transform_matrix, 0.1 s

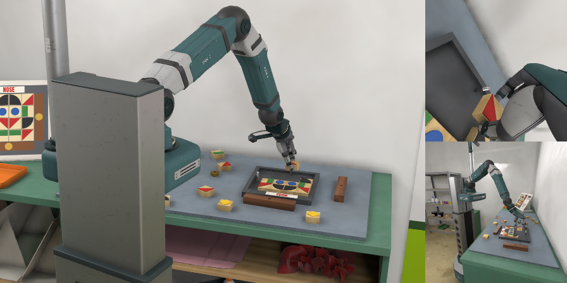R 686 -116 85, 10 -34 -93, 97 26 1, 22, tips 15 21 124, 15 71 125, 7 45 63. Base. Camera -1081 -833 821, 82 47 -33, 51 -86 2
matrix: -0.242 0.965 0.099 0.686 0.902 0.262 -0.342 -0.116 -0.356 0.007 -0.934 0.085; gripper: 0.022; thumb: 0.015 0.021 0.124; index: 0.015 0.071 0.125; middle: 0.007 0.045 0.063
base: 0.000 0.000 0.000

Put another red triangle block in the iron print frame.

matrix: -0.235 0.967 0.095 0.685 0.903 0.254 -0.348 -0.122 -0.361 0.004 -0.933 0.081; gripper: 0.007; thumb: 0.015 0.031 0.122; index: 0.017 0.062 0.123; middle: 0.007 0.044 0.064
